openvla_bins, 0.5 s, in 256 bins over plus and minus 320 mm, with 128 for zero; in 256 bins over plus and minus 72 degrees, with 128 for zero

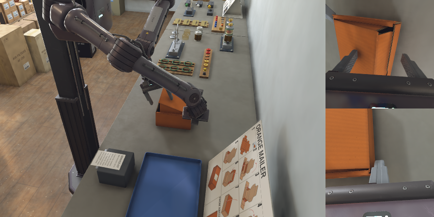R 152 48 1217, 10 24 96, 99 11 -13, 0. L -8 -43 1250, 39 76 52, -91 21 36, 96. Base. Camera 851, 1 -79 -62

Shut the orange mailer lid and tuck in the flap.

128 128 128 128 128 128 0 125 134 133 131 116 143 221 128 128 128
